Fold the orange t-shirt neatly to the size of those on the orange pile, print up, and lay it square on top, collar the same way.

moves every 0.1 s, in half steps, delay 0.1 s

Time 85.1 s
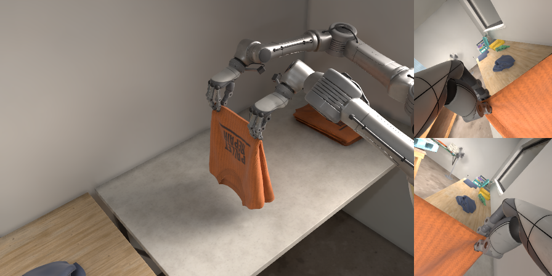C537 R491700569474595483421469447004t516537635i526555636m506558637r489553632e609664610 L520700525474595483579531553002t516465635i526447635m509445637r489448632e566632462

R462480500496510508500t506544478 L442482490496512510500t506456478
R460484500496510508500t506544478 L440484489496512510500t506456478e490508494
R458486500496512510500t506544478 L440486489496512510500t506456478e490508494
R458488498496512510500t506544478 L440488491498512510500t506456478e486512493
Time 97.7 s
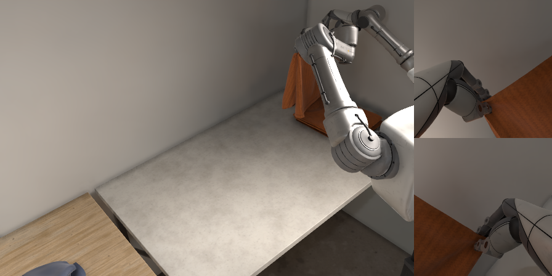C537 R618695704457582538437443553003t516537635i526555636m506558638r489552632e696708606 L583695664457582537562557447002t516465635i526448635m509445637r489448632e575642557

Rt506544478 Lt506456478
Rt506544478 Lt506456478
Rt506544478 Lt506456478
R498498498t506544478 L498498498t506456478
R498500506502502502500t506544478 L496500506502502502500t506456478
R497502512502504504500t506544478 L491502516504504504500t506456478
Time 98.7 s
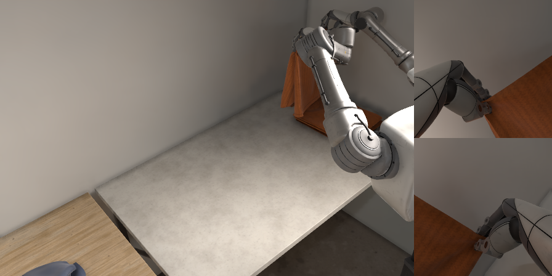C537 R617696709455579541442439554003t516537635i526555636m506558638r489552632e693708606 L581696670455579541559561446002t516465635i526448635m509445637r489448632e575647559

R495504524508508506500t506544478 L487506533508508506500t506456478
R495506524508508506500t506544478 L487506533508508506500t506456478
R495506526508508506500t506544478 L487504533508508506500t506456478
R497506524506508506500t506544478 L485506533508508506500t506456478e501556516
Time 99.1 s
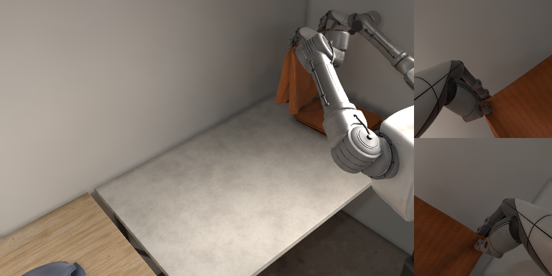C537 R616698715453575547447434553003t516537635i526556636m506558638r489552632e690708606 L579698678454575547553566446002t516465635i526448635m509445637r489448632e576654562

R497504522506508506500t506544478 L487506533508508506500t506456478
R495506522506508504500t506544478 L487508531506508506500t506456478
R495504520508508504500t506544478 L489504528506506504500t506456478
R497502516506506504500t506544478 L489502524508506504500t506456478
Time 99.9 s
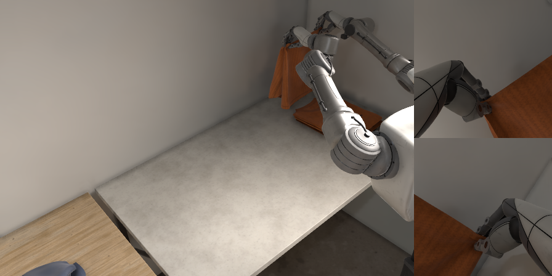C537 R615701726453568556456427552003t516537635i526556636m506558638r489552632e683706605 L575701691453569555544572447002t516464635i526448635m509445637r489448632e578671565

R511532482t506544478 L509532484502502500500t506456478
R517530471498502500500t506544478 L515530473500502500500t506456478
R526526459498500498500t506544478 L524528461498500498500t506456478
R532522451496500498500t506544478 L532522451496500498500t506456478
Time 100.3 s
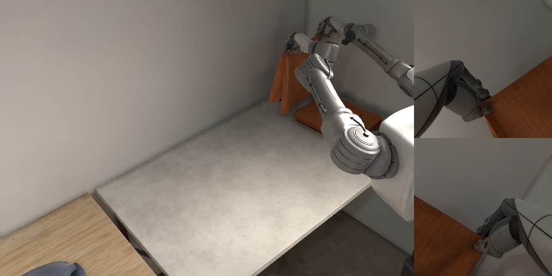C537 R618708722454569556456428553003t516537635i526556636m506558638r489552632e688716603 L577708688454569556544573447002t516464635i526448635m509445637r489448632e575671565

R538520446496500498500t506544478 L540520446496500496500t506456478e496482498
R540520444496500496500t506544478 L540518444494500496500t506456478e500478498
R543520442496498496500t506544478 L545520442494500496500t506456478
R545520442494498496500t506544478 L545522442494500496500t506456478
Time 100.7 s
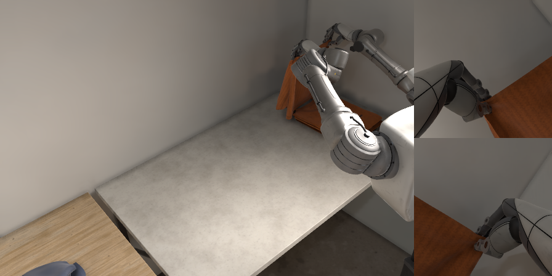C537 R627713712456572554454430555003t516537635i526556636m506558638r489552632e700729598 L586713678456572554546570445002t516465635i526448635m509445637r489448632e573665564

R545526440494500496500t506544478 L545526442494500496500t506456478
R545530440494500496500t506544478 L545530440494500496500t506456478e506498500
R543536442t506544478 L543534442494498498500t506456478e514504503
R542540444494498498500t506544478 L542538444494498498500t506456478e516512505
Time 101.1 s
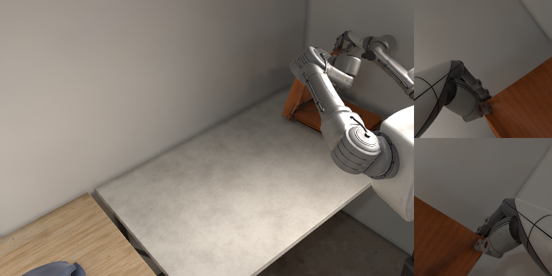C537 R637719700458575552452433557003t516537635i526555636m506558638r489552632e711739591 L596720666458575552548567443002t516465635i526448635m509445637r489448632e573664564

R542544446494500496500t506544478 L542544446494500496500t506456478e516520507
R538546448494500496500t506544478 L540548448494500496500t506456478e512522505
R536550450t506544478 L538550448t506456478e518530507
R536552452496498496500t506544478 L536550450496500498500t506456478e520530507
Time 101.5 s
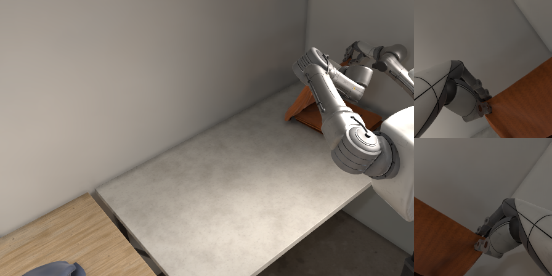C537 R646729689460577549451436560003t516537635i526555636m506558637r489552632e721748582 L605730655460577549549564441002t516465635i526448635m509445637r489448632e575668565

R536554454494498496500t506544478 L534552453496500496500t506456478e520532507
R532548457t506544478 L530548459496500498500t506456478
R524540463496500498500t506544478 L526540465496500498500t506456478
R517528473t506544478 L517528473496500498500t506456478
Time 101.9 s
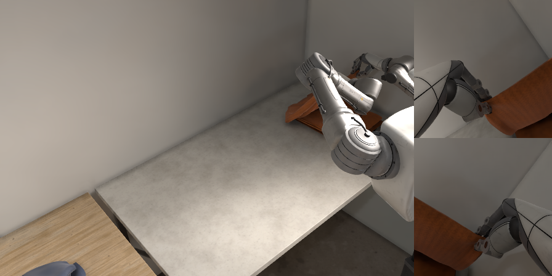C537 R653741680461579547449439561003t516537635i526555636m506557637r489552632e728754573 L612741646461579547550561439002t516465635i526448635m509445637r489448632e578673566

R509512486t506544478 L509512484t506456478
Rt506544478 Lt506455478
R498498498t506544478 Lt506455478
Rt506544478 L498498498t506456478
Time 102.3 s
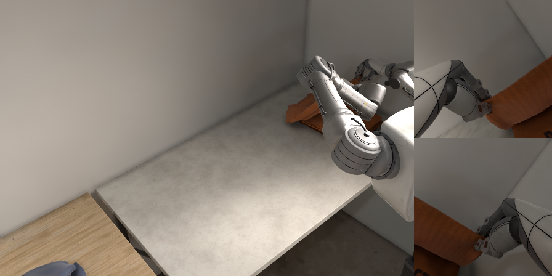C537 R655744678461580546449440561003t516537635i526555636m506557637r489552631e730754572 L614744644462580546551560438002t516465635i526448635m509445637r489448632e579675566

Rt506544478 Lt506455478
Rt506544478 Lt506455478
R500494500t506544478 Lt506455478
Rt506544478 Lt506455478
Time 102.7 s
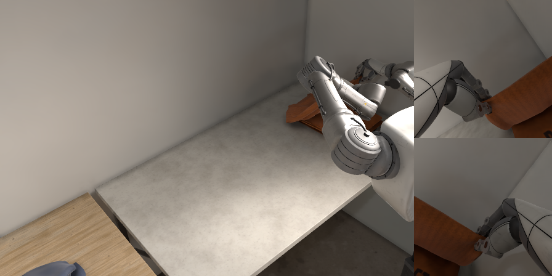C537 R655744678461580546449440561003t516537635i526555636m506557637r489552631e730754572 L614744644462580546551560438002t516465635i526448635m509445637r489448632e579675566

Rt506544478 Lt506455478
R500498498t506544478 Lt506455478
Rt506544478 Lt506455478
Rt506544478 Lt506455478
Rt506544478 Lt506455478
Rt506544478 Lt506455478
Rt506544478 Lt506455478
Rt506544478 Lt506455478
Rt506544478 Lt506455478
R502500494t506544478 L500500494t506455478
R507508488t506544478 L507510488t506455478
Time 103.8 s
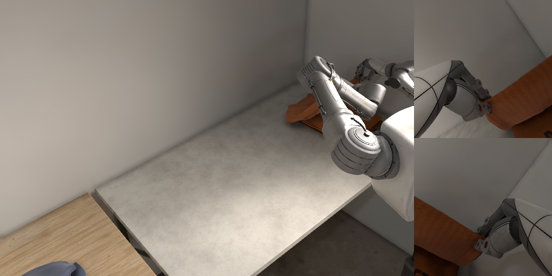C537 R655744678461580546449440561003t516537635i526555636m506557637r489552631e730754572 L614744644462580546551560438002t516465635i526448635m509445637r489448632e579675566

R513518481498500498500t506544478 L515520481t506455478
R521530473t506544478 L523532471498498498500t506455478
R527540467t506544478 L525540467t506455478e522528503
R528546463498500500500t506544478 L530546463t506455478e528534503
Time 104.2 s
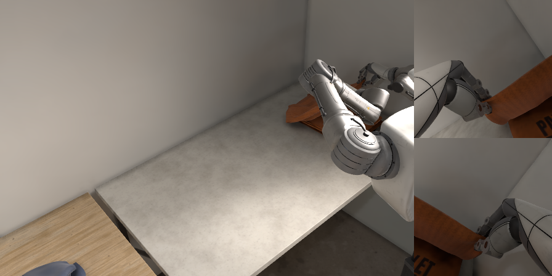C537 R660750674462581546448441562003t516537635i526555636m506557637r489552631e734757566 L618750639462581545552559438002t516465635i526448635m509445637r489448632e582680566

R528546463t506544478e513512481 L530548461t506455478e528536501
R528550463t506544478 L530550461498500500500t506455478
R528548463500500500500t506544478 L528548465t506455478
R528550463498500498500t506544478 L526548465498500498500t506455478e516552497
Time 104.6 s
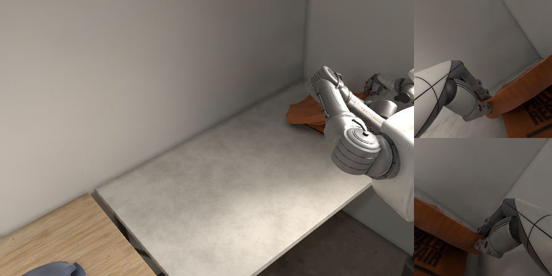C537 R666761666462581545448441562003t516537635i526555636m506557637r489552631e740761556 L625761632462581544552558438002t516465635i526448635m509445637r489448632e587688566

R525546467t506544478 L525546467t506455478e508568494
R523544469t506544478 L523544469t506455478e500574490
R521542473498500500500t506544478 L523544471498502498500t506455478e501574488
R519538475t506544478 L519538475t506455478e505566488
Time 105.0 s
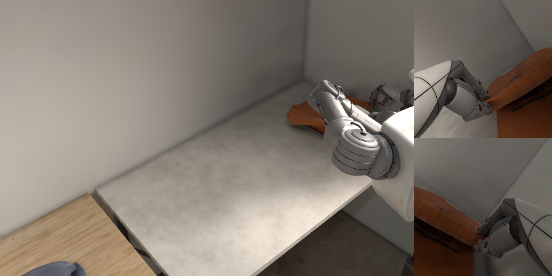C537 R671771660463582544448442563003t516537635i526555636m506557637r489552631e744763548 L630771626463582544553557437002t516465635i526448635m509445637r489448632e588702565

R517534479498500498500t506544478 L515534479t506455478e505560486
R515526481t506544478 L515528481t506455478e503558484
R513520485498500498500t506544478 L513522485t506455478e505548486
R509514488t506544478 L509514488498500498500t506455478e499538488
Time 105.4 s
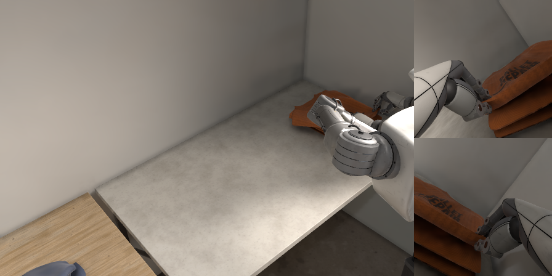C537 R675778657464583543447444563003t516537635i526555636m506557637r489552631e747764543 L634778622464582543553557437002t516465635i526448635m509445637r489448632e589714562

R504508492t506544478 L504506494t506455478e500524492
Rt506544478 L500504496t506455478
Rt506544478 L500500496t506455478
Rt506544478 Lt506455478
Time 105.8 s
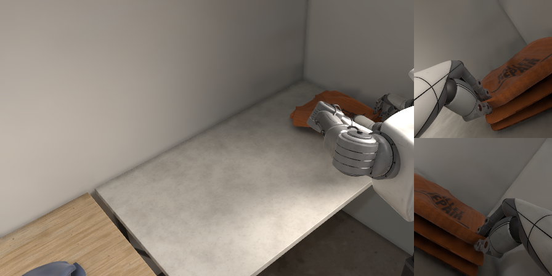C537 R675779656464583543447444563003t516537635i526555636m506557637r489552631e747764542 L635779621464583543553556436002t516465635i526448635m509445637r489448632e588717561

Rt506544478 Lt506455478
Rt506544478 Lt506455478
Rt506544478 Lt506455478
Rt506544478 L500498498t506455478
Rt506544478 Lt506455478
Rt506544478 Lt506455478
Rt506544478 Lt506455478
Rt506544478 Lt506455478
Rt506544478 Lt506455478
Rt506544478 Lt506455478
Rt506544478 Lt506455478
Rt506544478 Lt506455478
Rt506544478 Lt506455478
Rt506544478 Lt506455478
Rt506544478 Lt506455478
Rt506544478 Lt506455478
Rt506544478 Lt506455478
Rt506544478 Lt506455478
Rt506544478 Lt506455478
Rt506544478 Lt506455478
Rt506544478 Lt506455478
Rt506544478 Lt506455478
Rt506544478 Lt506455478
Rt506544478 Lt506455478
Rt506544478 Lt506455478
Rt506544478 Lt506455478
Rt506544478 Lt506455478
Rt506544478 Lt506455478
Rt506544478 Lt506455478
Rt506544478 Lt506455478
Rt506544478 Lt506455478
Rt506544478 Lt506455478
Rt506544478 Lt506455478
Rt506544478 Lt506455478
Rt506544478 Lt506455478
Rt506544478 Lt506455478
Rt506544478 Lt506455478
Rt506544478 Lt506455478
Rt506544478 Lt506455478
Rt506544478 Lt506455478
Rt506544478 Lt506455478
Rt506544478 Lt506455478
Rt506544478 Lt506455478
Rt506544478 Lt506455478
Rt506544478 Lt506455478
Rt506544478 Lt506455478
Rt506544478 Lt506455478
Rt506544478 Lt506455478
Rt506544478 Lt506455478
Rt506544478 Lt506455478
Rt506544478 Lt506455478
Rt506544478 Lt506455478
Rt506544478 Lt506455478
Rt506544478 Lt506455478
Rt506544478 Lt506455478
Rt506544478 Lt506455478
Rt506544478 Lt506455478
Rt506544478 Lt506455478
Rt506544478 Lt506455478
Rt506544478 Lt506455478
Rt506544478 Lt506455478
Rt506544478 Lt506455478
Rt506544478 Lt506455478
Rt506544478 Lt506455478
Rt506544478 Lt506455478
Rt506544478 Lt506455478
Rt506544478 Lt506455478
Rt506544478 Lt506455478
Rt506544478 Lt506455478
Rt506544478 Lt506455478
Rt506544478 Lt506455478
Rt506544478 Lt506455478
Rt506544478 Lt506455478
Rt506544478 Lt506455478
Rt506544478 Lt506455478
Rt506544478 Lt506455478
Rt506544478 Lt506455478
Rt506544478 Lt506455478
Rt506544478 Lt506455478
Rt506544478 Lt506455478
Rt506544478 Lt506455478
Rt506544478 Lt506455478
Rt506544478 Lt506455478
Rt506544478 Lt506455478
Rt506544478 Lt506455478
Rt506544478 Lt506455478
Rt506544478 Lt506455478
Rt506544478 Lt506455478
Rt506544478 Lt506455478
Rt506544478 Lt506455478
Rt506544478 Lt506455478
Rt506544478 Lt506455478
Rt506544478 Lt506455478
Rt506544478 Lt506455478
Rt506544478 Lt506455478
Rt506544478 Lt506455478
Rt506544478 Lt506455478
Rt506544478 Lt506455478
Rt506544478 Lt506455478
Rt506544478 Lt506455478
Rt506544478 Lt506455478
Rt506544478 Lt506455478
Rt506544478 Lt506455478
Rt506544478 Lt506455478
Rt506544478 Lt506455478
Rt506544478 Lt506455478
Rt506544478 Lt506455478
Rt506544478 Lt506455478
Rt506544478 Lt506455478
Rt506544478 Lt506455478
Rt506544478 Lt506455478
Rt506544478 Lt506455478
Rt506544478 Lt506455478
Rt506544478 Lt506455478
Rt506544478 Lt506455478
Rt506544478 Lt506455478
Rt506544478 Lt506455478
Rt506544478 Lt506455478
Rt506544478 Lt506455478
Rt506544478 Lt506455478
Rt506544478 Lt506455478
Rt506544478 Lt506455478
Rt506544478 Lt506455478
Rt506544478 Lt506455478
Rt506544478 Lt506455478
Rt506544478 Lt506455478
Rt506544478 Lt506455478
Rt506544478 Lt506455478
Rt506544478 Lt506455478
Rt506544478 Lt506455478
Rt506544478 Lt506455478
Rt506544478 Lt506455478
Rt506544478 Lt506455478
Rt506544478 Lt506455478
Rt506544478 Lt506455478
Rt506544478 Lt506455478
Rt506544478 Lt506455478
Rt506544478 Lt506455478
Rt506544478 Lt506455478
Rt506544478 Lt506455478
Rt506544478 Lt506455478
Rt506544478 Lt506455478
Rt506544478 Lt506455478
Rt506544478 Lt506455478
Rt506544478 Lt506455478
Rt506544478 Lt506455478
Rt506544478 Lt506455478
Rt506544478 Lt506455478
Rt506544478 Lt506455478
Rt506544478 Lt506455478
Rt506544478 Lt506455478
Rt506544478 Lt506455478
Rt506544478 Lt506455478
Rt506544478 Lt506455478
Rt506544478 Lt506455478
Rt506544478 Lt506455478
Rt506544478 Lt506455478
Rt506544478 Lt506455478
Rt506544478 Lt506455478
Rt506544478 Lt506455478
Rt506544478 Lt506455478
Rt506544478 Lt506455478
Rt506544478 Lt506455478
Rt506544478 Lt506455478
Rt506544478 Lt506455478
Rt506544478 Lt506455478
Rt506544478 Lt506455478
Rt506544478 Lt506455478
Rt506544478 Lt506455478
Rt506544478 Lt506455478
Rt506544478 Lt506455478
Rt506544478 Lt506455478
Rt506544478 Lt506455478
Rt506544478 Lt506455478
Rt506544478 Lt506455478
Rt506544478 Lt506455478
Rt506544478 Lt506455478
Rt506544478 Lt506455478
Rt506544478 Lt506455478
Rt506544478 Lt506455478
Rt506544478 Lt506455478
Rt506544478 Lt506455478
Rt506544478 Lt506455478
Rt506544478 Lt506455478
Rt506544478 Lt506455478
Rt506544478 Lt506455478
Rt506544478 Lt506455478
Rt506544478 Lt506455478
Rt506544478 Lt506455478
Rt506544478 Lt506455478
Rt506544478 Lt506455478
Rt506544478 Lt506455478
R498494500t506544478 L498494500t506455478
R498488502t506544478 L496488502t506455478e498506500
R492478506t506544478 L492478506t506455478e486508497
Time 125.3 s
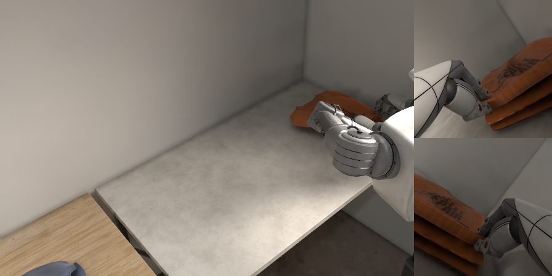C537 R675778656464583543447444563003t516537635i526555636m506557637r489552631e747764543 L635778622464583543553556436002t516465635i526448635m509445637r489448632e588717561

R485466513t506544478 L483470513t506455478e480500501
R477454521498500498500t506544478 L475458521t506455478e476480507
R471448529t506544478 L471448529t506455478e479454515
R466440537t506544478 L466440537498500498500t506455478e473446515
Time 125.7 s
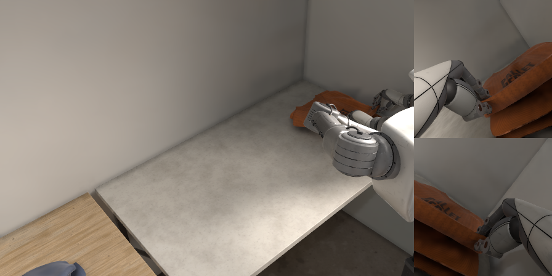C537 R672771660464583542446445564003t516537635i526555636m506557637r489552631e744762550 L631772626464583543554555436002t516465635i526448635m509445637r489448632e583713562

R464436540t506544478 L464436540t506455478e471448513
R462430542500500498500t506544478 L460430542t506455478e470450511
R460426542t506544478 L460428542t506455478e472450509
R458424544t506544478 L460426544t506455478e470452505
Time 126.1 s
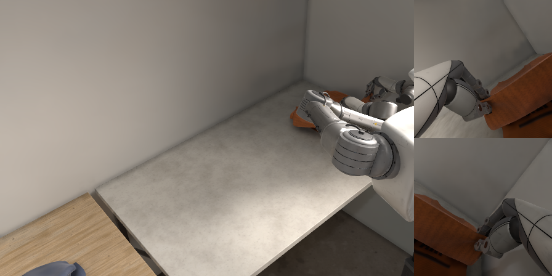C537 R664758669465584542446446564003t516537635i526555636m506557637r489552631e738757563 L623758635465584541554554436002t516465635i526448635m509445637r489448632e576702564

R458424544498500500500t506544478 L458426544t506455478e474448505
R458422546t506544478 L458424544500500498500t506455478
R460420546t506544478 L458422546498500498500t506455478
R458420544500502498500t506544478 L458420546t506455478
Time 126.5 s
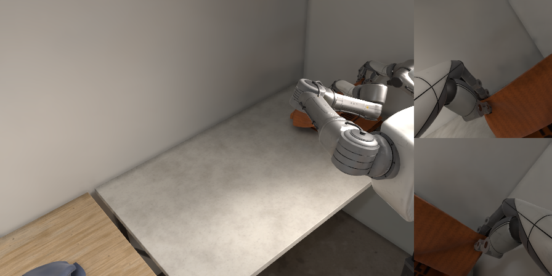C537 R656743680465585540445447565003t516537635i526555636m506557637r489552631e730748578 L615743645466585541555553436002t516465635i526448635m509445637r489448632e570691565

R460420544t506544478 L458420544t506455478
R460420542t506544478 L458422542t506455478e486452499
R460420540500500500500t506544478 L460422542500502500500t506455478e488450497
R462420538t506544478 L462422540t506455478e490470498
